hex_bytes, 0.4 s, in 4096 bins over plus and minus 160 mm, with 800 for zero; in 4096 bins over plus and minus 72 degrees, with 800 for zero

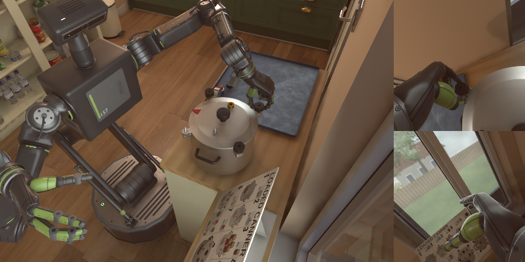R -239 486 246, 96 25 13, 19 -20 -96, 96, tips 15 -12 123, 21 106 124, 4 106 125, -13 107 122, -28 104 102. L 187 704 698, 0 100 1, -98 0 22, 17, tips 16 -24 124, 15 -69 125, 6 -43 68, -10 -41 60, -21 -40 55. Base. Camera 898, -3 77 64, 100 4 0

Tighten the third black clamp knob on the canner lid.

8027FF8078008008000008008008008008008008008008008008008008008008008077F9805801803C93FAC8008008008008008008007FF7DB8017F47DF7FD7EF7E5800800800
